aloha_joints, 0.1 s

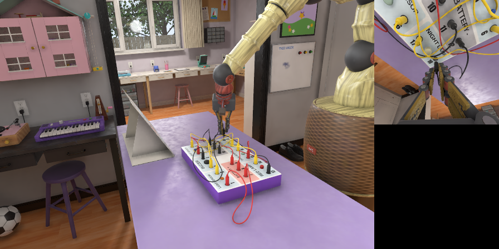R joints 1 1 73 63 -29 51 124, 555 -118 107, -8 -38 -92, 96 -27 2, 10. Torso joints 262. Base. Camera 799 846 490, -8 -94 -34, -99 10 -6
[0.025, 0.022, 1.269, 1.097, -0.507, 0.896, 2.171, 0.08, 0.262, 0.000, 0.000, 0.000]

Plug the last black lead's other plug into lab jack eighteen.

[0.015, 0.031, 1.273, 1.090, -0.528, 0.905, 2.196, 0.01, 0.262, 0.000, 0.000, 0.000]
